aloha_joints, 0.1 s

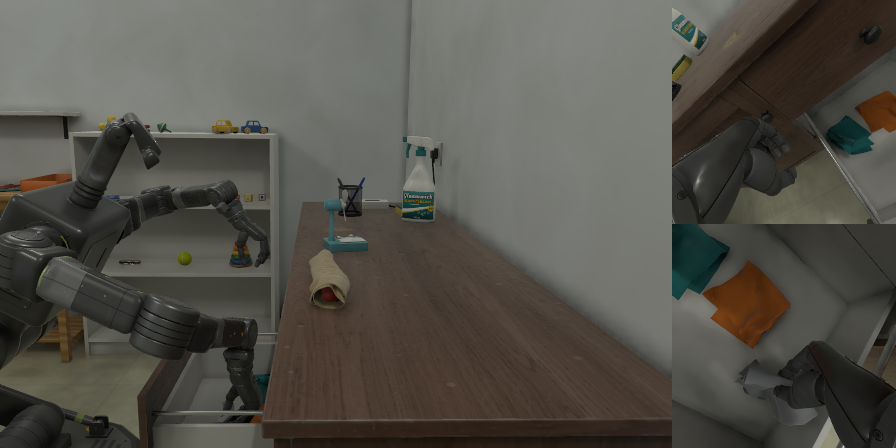R joints 104 24 -108 95 72 -68 77, 498 -58 420, -59 0 -81, 81 0 -59, 0, tips 15 38 125, 22 52 126, 4 53 126, -13 47 122, -28 49 109. L joints 125 88 -84 128 77 -75 41, 504 357 692, -10 -1 -99, -99 0 10, 22, tips 15 -28 124, 21 -66 125, 4 -66 125, -12 -66 122, -28 -67 110. Torso joints 17. Base. Camera 706 -1235 1108, 3 98 -18, 100 -3 1
[2.185, 1.535, -1.474, 2.227, 1.352, -1.309, 0.719, 0.23, 0.015, -0.028, 0.124, 0.021, -0.066, 0.125, 0.004, -0.066, 0.125, -0.012, -0.066, 0.122, -0.028, -0.067, 0.110, 1.820, 0.422, -1.881, 1.657, 1.264, -1.182, 1.335, 0.00, 0.015, 0.038, 0.125, 0.022, 0.052, 0.126, 0.004, 0.053, 0.126, -0.013, 0.047, 0.122, -0.028, 0.049, 0.109, 0.017, 0.000, 0.000, 0.000]

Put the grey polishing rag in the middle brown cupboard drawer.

[2.185, 1.535, -1.474, 2.227, 1.353, -1.309, 0.719, 0.23, 0.015, -0.029, 0.124, 0.021, -0.066, 0.125, 0.004, -0.066, 0.125, -0.012, -0.066, 0.121, -0.028, -0.067, 0.109, 1.818, 0.415, -1.880, 1.636, 1.260, -1.179, 1.325, 0.00, 0.018, 0.062, 0.116, 0.019, 0.039, 0.120, 0.005, 0.046, 0.122, -0.013, 0.047, 0.122, -0.027, 0.049, 0.109, 0.017, 0.000, 0.000, 0.000]
